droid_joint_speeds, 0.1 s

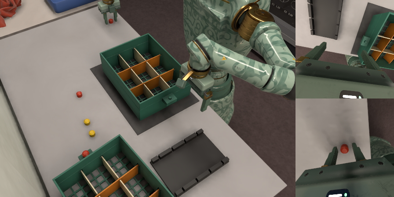R joints 104 84 -113 110 -121 85 -89, 407 -455 10, 0 0 -100, -100 -1 0, 46. L joints 113 72 -85 120 147 -128 99, 420 340 209, 0 0 -100, 8 -100 0, 110. Torso joints 248. Base. Camera 833 782 935, -29 -55 -79, -88 47 0

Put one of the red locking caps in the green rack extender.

[0.00, 0.00, 0.00, 0.01, 0.00, 0.01, 0.00, 0.95, 0.00, 0.00, 0.00, 0.00, 0.00, 0.00, 0.00, 0.00, 0.000, 0.000, 0.000, 0.00]
